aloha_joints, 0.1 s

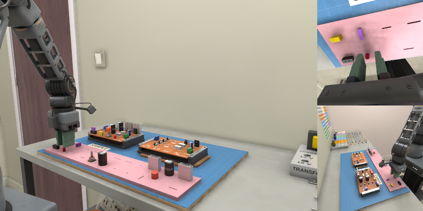R joints -20 21 119 -1 40 31, 427 132 54, 0 -1 -100, -18 -98 1, 24. Torso joints 493. Base. Camera -141 -496 306, 88 44 -17, 44 -90 -1
[-0.348, 0.366, 2.074, -0.011, 0.703, 0.536, 0.25, 0.493, 0.000, 0.000, 0.000]

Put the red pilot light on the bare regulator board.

[-0.364, 0.378, 2.073, -0.002, 0.692, 0.545, 0.25, 0.493, 0.000, 0.000, 0.000]
